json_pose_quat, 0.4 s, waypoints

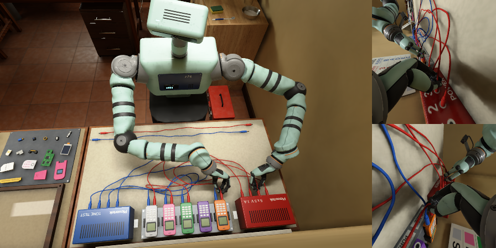R 556 142 49, 68 0 -73, 0 100 0, 0, tips 14 33 104, 20 40 104, 6 47 106. L 555 300 50, 68 0 -73, 1 100 0, 0, tips 14 -33 104, 20 -41 105, 5 -47 106. Base. Camera 725 -48 892, -51 8 -86, 8 100 4
{"right": {"position": [0.556, 0.142, 0.049], "rotation": [0.366, -0.001, 0.931, -0.002], "gripper": 0.000, "thumb": [0.014, 0.033, 0.104], "index": [0.020, 0.040, 0.104], "middle": [0.006, 0.047, 0.106]}, "left": {"position": [0.555, 0.300, 0.050], "rotation": [0.365, 0.005, 0.931, 0.000], "gripper": 0.000, "thumb": [0.014, -0.033, 0.104], "index": [0.020, -0.041, 0.105], "middle": [0.005, -0.047, 0.106]}, "base": [0.000, 0.000, 0.000]}

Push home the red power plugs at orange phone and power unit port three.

{"right": {"position": [0.566, 0.140, 0.048], "rotation": [0.366, 0.002, 0.931, -0.004], "thumb": [0.014, 0.047, 0.098], "index": [0.018, 0.034, 0.102], "middle": [0.004, 0.037, 0.102]}, "left": {"position": [0.563, 0.300, 0.049], "rotation": [0.365, 0.002, 0.931, 0.000], "thumb": [0.014, -0.048, 0.098], "index": [0.018, -0.034, 0.102], "middle": [0.004, -0.036, 0.101]}}
